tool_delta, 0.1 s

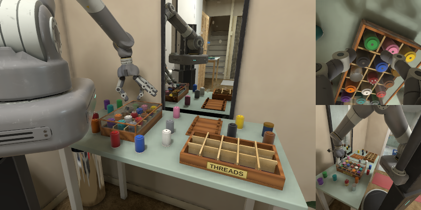R -140 261 911, 10 99 -1, 99 -10 -4, 45, tips 0 -35 176, 30 125 157, 0 33 178, -30 121 160. Base. Camera 375, 0 32 95, 100 1 0

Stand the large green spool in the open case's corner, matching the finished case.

R541463497502501495499t500500500i500500500m500500500r500504496 B500500500
